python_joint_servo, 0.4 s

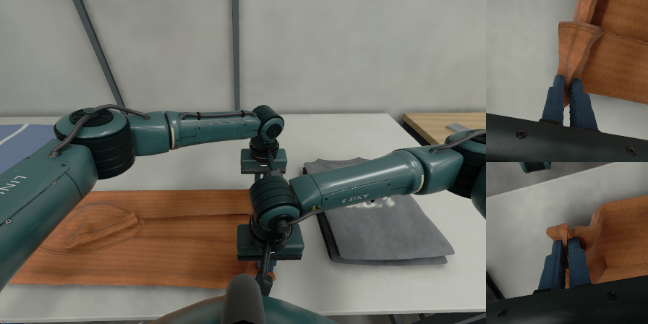R joints 81 24 -100 124 -103 85 -79, 296 -47 882, -1 -2 -100, -1 100 -2, 6. L joints 86 0 -100 64 90 -78 64, 511 -50 885, 3 -1 -100, 1 100 -1, 8. Torso joints 401. Base. Head 0 42. Camera 113 0 1335, 74 0 -67, 0 -100 0
right.servo_j([1.422, 0.422, -1.742, 2.165, -1.804, 1.480, -1.382])
right.gripper.move(0.006)
left.servo_j([1.497, -0.003, -1.746, 1.112, 1.562, -1.360, 1.117])
left.gripper.move(0.008)
torso.move(0.401)
base.move(0.000, 0.000, 0.000)
head.move(0.001, 0.734)

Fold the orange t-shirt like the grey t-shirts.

right.servo_j([1.504, 0.223, -1.649, 2.052, -1.643, 1.604, -1.315])
right.gripper.move(0.008)
left.servo_j([1.560, 0.191, -1.679, 1.307, 1.604, -1.394, 1.107])
left.gripper.move(0.007)
torso.move(0.403)
head.move(0.001, 0.735)
